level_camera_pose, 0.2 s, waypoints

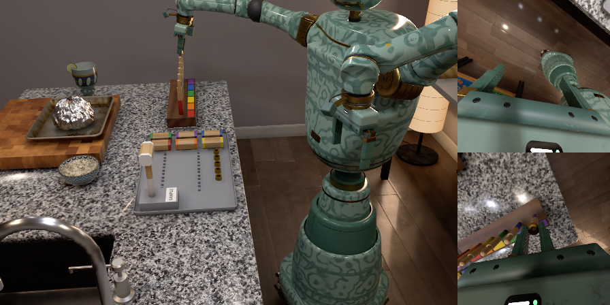R -218 641 1918, -20 98 5, 20 -1 98, 20. L 273 564 934, 0 100 0, -34 0 94, 110. Base. Camera 837, -1 52 86, 100 2 0
R446660729480598505520499598020 L568641484500600500466500594110 B500500500

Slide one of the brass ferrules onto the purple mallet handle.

R445664729480598505520499598000
